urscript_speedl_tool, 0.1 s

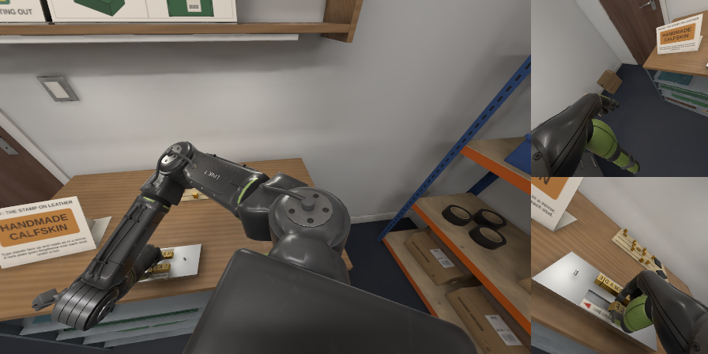R -340 549 206, -2 99 12, -13 -12 98, 6, tips 15 31 124, 16 59 126, 7 45 63, -10 42 56, -22 42 51. L -428 212 -301, 0 100 0, 94 0 -34, 96, tips 15 12 123, 21 -106 124, 4 -106 125, -13 -107 122, -28 -104 102. Base. Head -70 42. Camera 596, 0 67 74, 100 0 0

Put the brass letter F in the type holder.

speedl(in_tool([-0.004, 0.017, 0.019, 0.28, 0.01, 0.02]), a=5) # right
rq_move(255) # right
set_thumb([0.000, 0.000, 0.000]) # right
set_index([0.000, 0.000, 0.000]) # right
set_middle([0.000, 0.000, 0.000]) # right
set_ring([0.000, 0.000, 0.000]) # right
set_little([0.000, 0.000, 0.000]) # right
speedl(in_tool([0.000, 0.000, 0.000, 0.00, 0.00, 0.00]), a=5) # left
rq_move(0) # left
set_thumb([0.000, 0.000, 0.000]) # left
set_index([0.000, 0.000, 0.000]) # left
set_middle([0.000, 0.000, 0.000]) # left
set_ring([0.000, 0.000, 0.000]) # left
set_little([0.000, 0.000, 0.000]) # left
set_base([0.000, 0.000, 0.00])
set_head([0.00, 0.00])
